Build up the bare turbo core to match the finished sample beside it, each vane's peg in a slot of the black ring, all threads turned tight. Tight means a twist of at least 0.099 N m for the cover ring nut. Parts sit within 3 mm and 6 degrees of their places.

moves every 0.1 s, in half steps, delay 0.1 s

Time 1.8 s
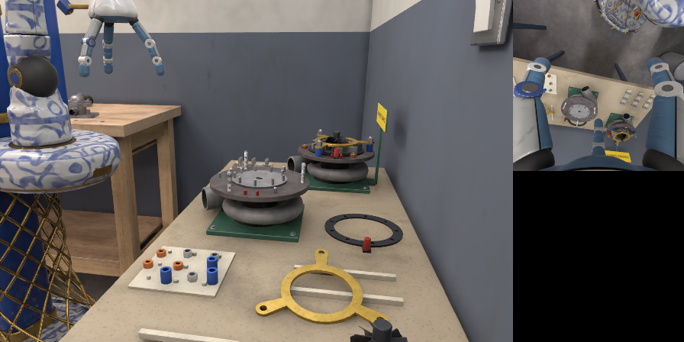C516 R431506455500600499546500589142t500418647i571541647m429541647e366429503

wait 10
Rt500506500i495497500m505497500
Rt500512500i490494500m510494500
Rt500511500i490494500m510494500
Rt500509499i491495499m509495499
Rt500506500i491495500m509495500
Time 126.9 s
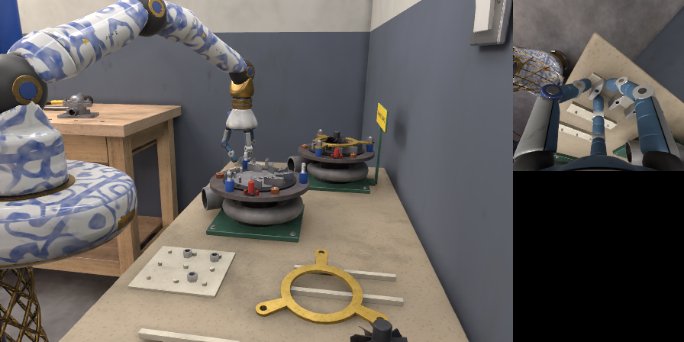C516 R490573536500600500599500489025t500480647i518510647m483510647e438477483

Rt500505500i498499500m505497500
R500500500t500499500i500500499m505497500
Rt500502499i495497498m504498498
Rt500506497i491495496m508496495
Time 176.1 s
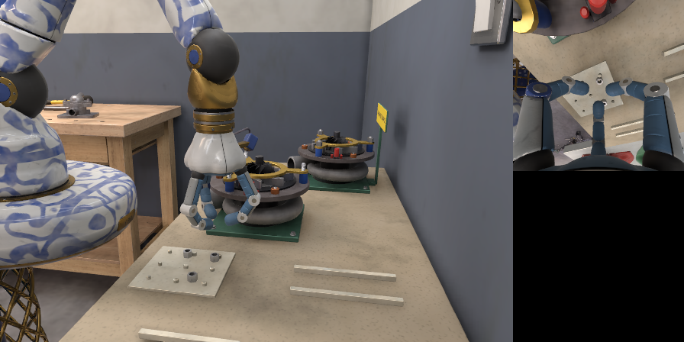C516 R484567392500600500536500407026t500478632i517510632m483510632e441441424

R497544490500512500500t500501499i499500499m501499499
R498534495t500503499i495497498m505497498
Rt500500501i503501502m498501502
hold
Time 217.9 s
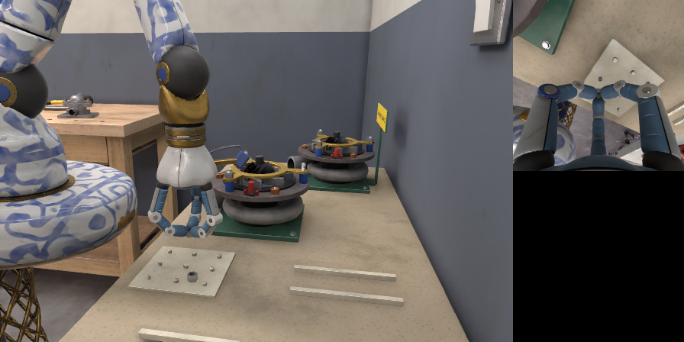C516 R475564397500600500514500401008t500489632i511506632m490506632e433437423

R530454522500386500500
R532458524500386500500
R534462523500386500500
R537466526502386501500
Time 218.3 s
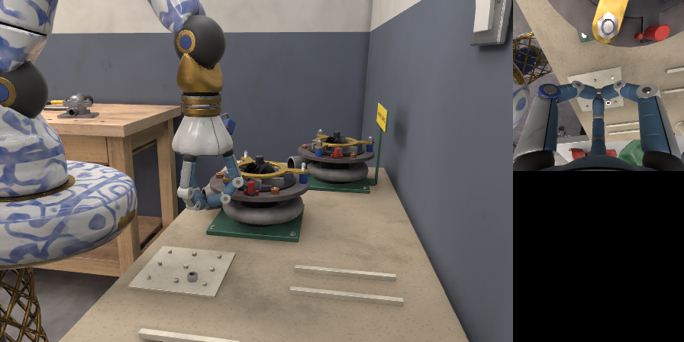C516 R482555401500600499582500443008t500489632i511506632m490506632e427434421

R539468527502386501500
R540468529503386499500
R540470529503386499500
R542472530500384500500
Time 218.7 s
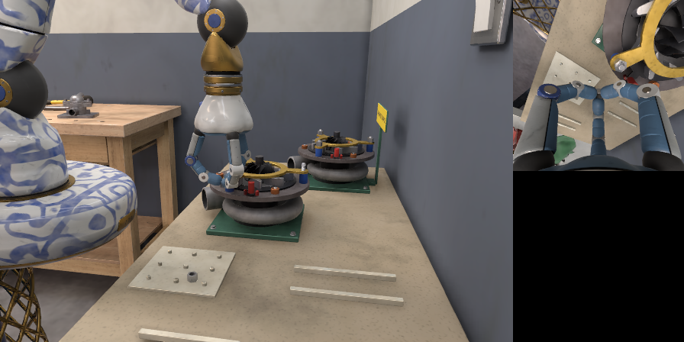C516 R489549407500600500599500511008t500489632i511506632m490506632e428434419

R542476530500384500500
R544478531500386500500
R544480531503388499500e520508503
R544480531503386499500
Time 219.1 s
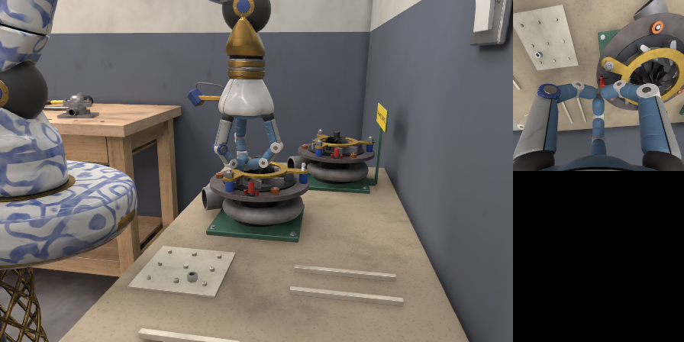C516 R498544413500600499560501580008t500489632i511506632m490506632e431436419

R543482533500384500500
R546484532500384500500
R545490533503384499500
R545492533503386499500
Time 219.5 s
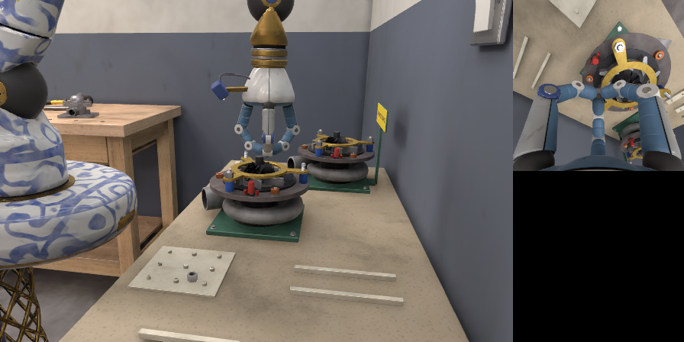C516 R508540420499600500471500596008t500489632i511506632m490506632e437439418

R545494533501386498500
R547504534501386498500
R549514535501390498500
R541524528501416498500
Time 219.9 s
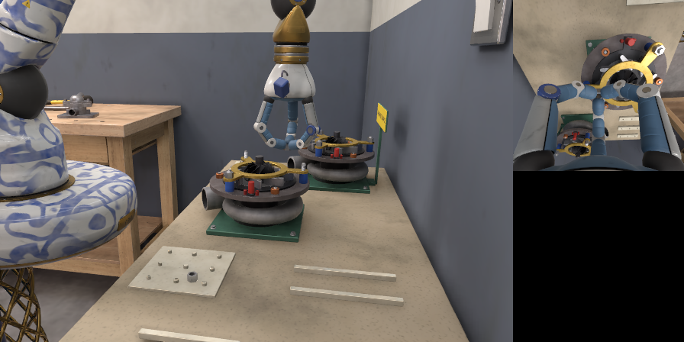C516 R517541427500600500415500553008t500489632i511506632m490506632e446444416

R527534520500452500500
R511528510500480500500
R505514504
hold
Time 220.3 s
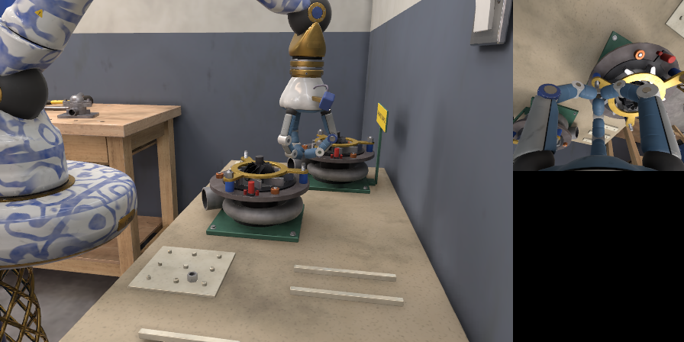C516 R522546430500600500403500524008t500489632i511506632m490506632e451448416

R498500499501500498500
hold
hold
R503500497
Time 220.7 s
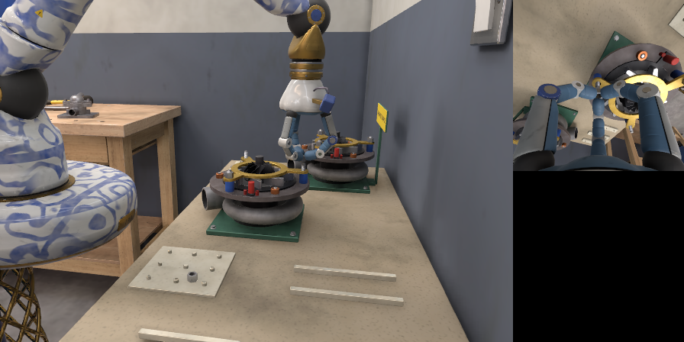C516 R522546430500600500403500523008t500489632i511506632m490506632e450447416

R504500495
R504502495
R501504498
R500510500
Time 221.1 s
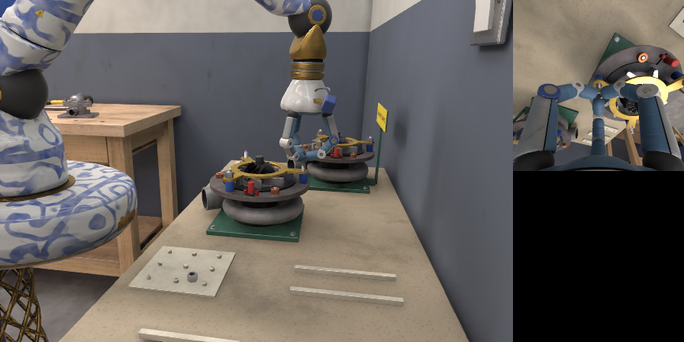C516 R523547430500600500403500524008t500489632i511506632m490506632e451448416

R500512500
R500514500
R500512500
hold
